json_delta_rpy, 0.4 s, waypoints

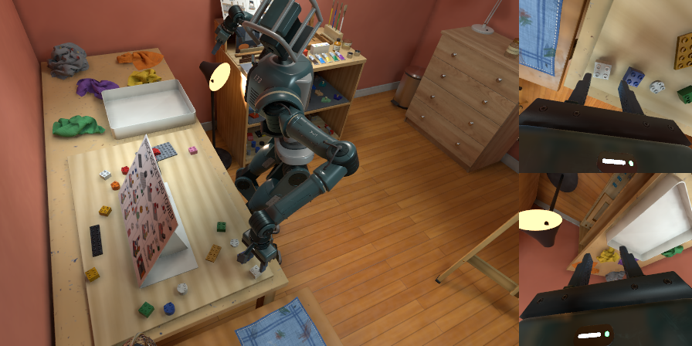R 309 -413 288, 47 -12 -88, 25 97 0, 50. L 119 635 67, 0 0 -100, 62 -78 0, 50. Base. Camera 200 1192 1037, -8 -70 -71, -100 3 7

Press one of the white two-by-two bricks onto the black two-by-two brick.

{"right": {"position": {"x": 0.1, "y": -0.2, "z": -0.2}}, "left": {"position": {"x": -5.4, "y": 6.1, "z": -0.5}, "rotation": {"roll": -0.3, "pitch": 0.5, "yaw": 1.1}}, "base": {"forward": -0.1, "left": 0.1, "turn_left": 0.0}}
